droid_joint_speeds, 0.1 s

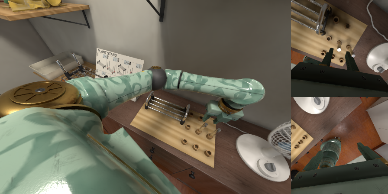R joints 47 70 -26 132 149 -147 122, 342 -335 1051, 0 0 -100, -18 -98 0, 110. L joints 79 7 -77 80 109 -122 141, 498 0 956, 5 4 -100, 50 -87 -1, 39. Torso joints 345. Base. Head 46 49. Camera 118 55 1379, 46 47 -75, 72 -70 0

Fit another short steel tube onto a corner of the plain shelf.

[-0.01, 0.00, 0.01, -0.01, 0.00, 0.00, -0.01, 0.00, -0.02, -0.01, -0.01, -0.03, -0.04, 0.03, -0.04, 0.65, 0.000, 0.000, 0.000, 0.00, 0.00, 0.00]
